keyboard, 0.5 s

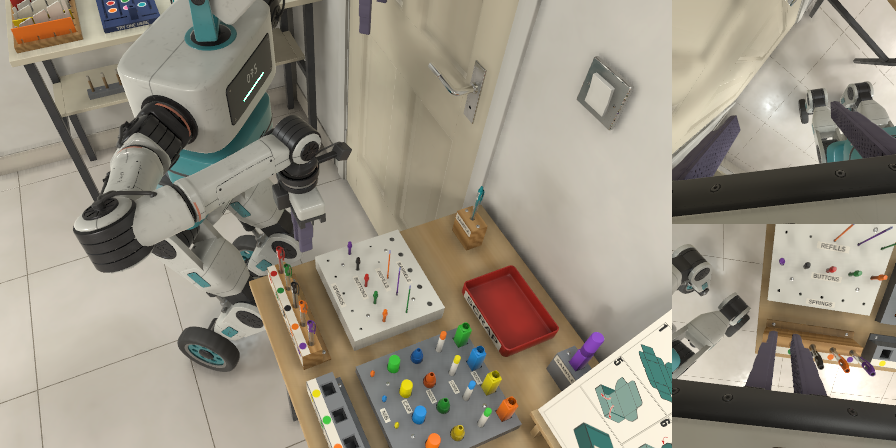R -64 859 644, -1 100 0, 38 0 -93, 19. L 87 703 1181, 0 100 0, -32 0 -95, 128. Base. Camera 988, 0 78 62, 100 0 0

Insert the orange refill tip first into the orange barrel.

R> d114 s3
